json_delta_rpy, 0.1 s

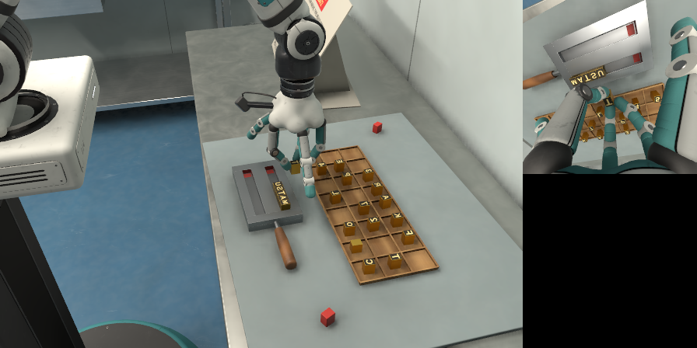R 520 32 88, -4 -2 -100, 94 32 -4, 16, tips 0 -15 147, 108 -35 133, 9 12 146, -10 14 147, -110 -36 132. Base. Camera 345 -717 656, 11 78 -61, 98 -17 -4

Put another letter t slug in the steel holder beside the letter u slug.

{"arm": {"position": {"x": -8.0, "y": 3.4, "z": -5.2}, "grip": 0.07}}
